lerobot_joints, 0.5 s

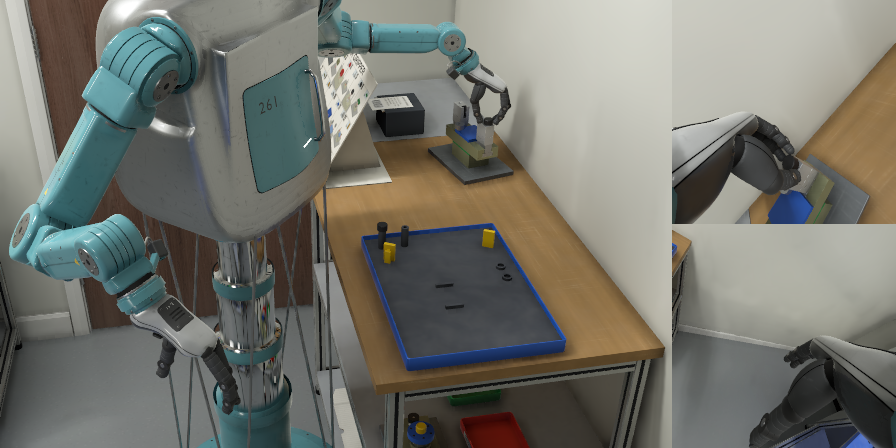R joints -22 29 46 124 53 -83 -15, 287 -482 1094, 0 0 -100, 100 0 0, 96, tips 15 -12 123, 21 106 124, 4 106 125. L joints -33 45 46 82 57 -50 -6, 234 696 1009, 0 0 -100, -84 -54 0, 23, tips 15 -28 124, 24 -65 125, 6 -67 126. Torso joints 513. Base. Camera 910 -1150 1888, -44 73 -52, 86 51 -1
{"right_j1.pos": -22.3, "right_j2.pos": 28.9, "right_j3.pos": 45.9, "right_j4.pos": 123.6, "right_j5.pos": 52.8, "right_j6.pos": -83.0, "right_j7.pos": -15.0, "right_grip.pos": 100, "right_thumb_x.pos": 15.0, "right_thumb_y.pos": -12.0, "right_thumb_z.pos": 123.1, "right_index_x.pos": 21.2, "right_index_y.pos": 105.6, "right_index_z.pos": 124.3, "right_middle_x.pos": 4.0, "right_middle_y.pos": 106.3, "right_middle_z.pos": 125.3, "left_j1.pos": -33.0, "left_j2.pos": 44.7, "left_j3.pos": 45.7, "left_j4.pos": 82.0, "left_j5.pos": 57.5, "left_j6.pos": -50.1, "left_j7.pos": -5.8, "left_grip.pos": 24, "left_thumb_x.pos": 14.8, "left_thumb_y.pos": -28.3, "left_thumb_z.pos": 124.1, "left_index_x.pos": 24.5, "left_index_y.pos": -65.2, "left_index_z.pos": 125.3, "left_middle_x.pos": 5.8, "left_middle_y.pos": -66.6, "left_middle_z.pos": 125.5, "t1.pos": 513.5, "forward.pos": 0.0, "left.pos": 0.0, "turn_left.pos": 0.0}

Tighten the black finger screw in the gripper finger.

{"right_j1.pos": -22.2, "right_j2.pos": 28.9, "right_j3.pos": 45.9, "right_j4.pos": 123.6, "right_j5.pos": 52.8, "right_j6.pos": -83.0, "right_j7.pos": -15.0, "right_grip.pos": 100, "right_thumb_x.pos": 15.0, "right_thumb_y.pos": -12.0, "right_thumb_z.pos": 123.1, "right_index_x.pos": 21.2, "right_index_y.pos": 105.6, "right_index_z.pos": 124.3, "right_middle_x.pos": 4.0, "right_middle_y.pos": 106.3, "right_middle_z.pos": 125.3, "left_j1.pos": -10.4, "left_j2.pos": 34.7, "left_j3.pos": 39.5, "left_j4.pos": 88.6, "left_j5.pos": 2.8, "left_j6.pos": -81.2, "left_j7.pos": 59.0, "left_grip.pos": 27, "left_thumb_x.pos": 14.8, "left_thumb_y.pos": -26.0, "left_thumb_z.pos": 124.1, "left_index_x.pos": 24.0, "left_index_y.pos": -66.3, "left_index_z.pos": 125.3, "left_middle_x.pos": 5.8, "left_middle_y.pos": -66.7, "left_middle_z.pos": 125.5, "t1.pos": 513.9, "forward.pos": 0.0, "left.pos": 0.0, "turn_left.pos": 0.0}
